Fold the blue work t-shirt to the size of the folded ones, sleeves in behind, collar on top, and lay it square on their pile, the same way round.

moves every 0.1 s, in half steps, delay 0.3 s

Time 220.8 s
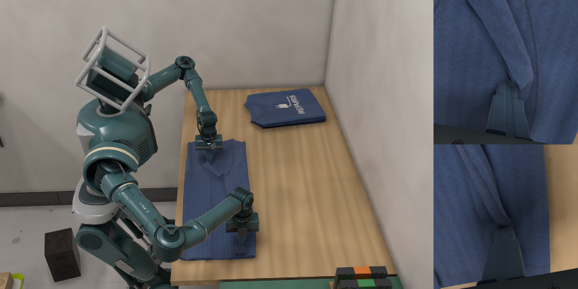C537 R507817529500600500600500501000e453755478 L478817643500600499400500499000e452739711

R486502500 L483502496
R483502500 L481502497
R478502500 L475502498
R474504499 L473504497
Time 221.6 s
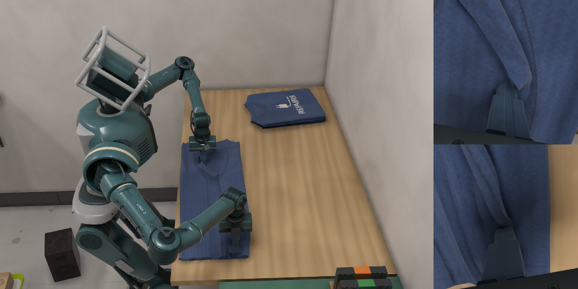C537 R500817529501600500600499501000e450755475 L471817642500600500400500499000e451740711

R469490499 L473490494
R474478502e493496496 L481478492e501486498
R482456509502500501500e496482492 L491458489497500501500e499476502
R488440514504500501500 L497442486494500501500e493470507
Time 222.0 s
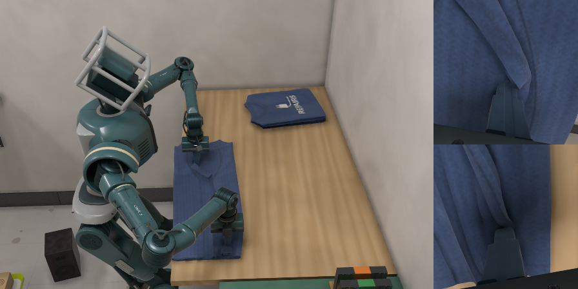C537 R493817529500600500600500501000e446754472 L463817641500600500400500499000e450740712

R491430520507500500500 L501432484493500500500
R492430526507500500500 L503432481493500500500
R493436532507500500500 L506436477493500500500
R493442539506500502500 L512442475494500501500
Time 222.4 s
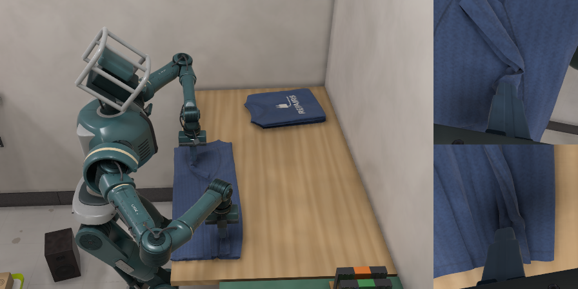C537 R490806532500600503600500501000e444751471 L462806638500600497400500499000e450736712

R493446546506500502500 L522446471494500501500
R495450550504500501500 L528450469496500499500
R496452553504500501500 L533454469496500499500
R496456553506500499500 L533458469494500501500
